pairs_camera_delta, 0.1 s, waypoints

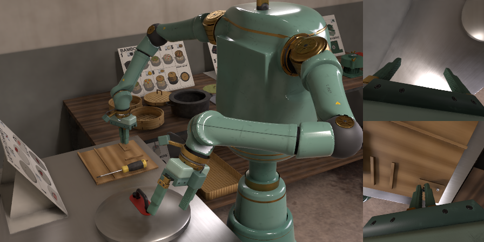R -245 84 1923, 1 91 42, -83 -22 51, 8. L -29 201 1050, -42 88 24, 59 6 81, 110. Base. Camera 913, -3 -91 -41

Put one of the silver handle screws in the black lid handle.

R: position x=-11 y=+8 z=-44 rotation rx=+1.1 ry=-6.3 rz=+4.2 grip=-1 | L: position x=+1 y=+0 z=+0 rotation rx=+0.2 ry=+0.4 rz=+0.2 | base forward=+0 left=+0 turn_left=+0.0
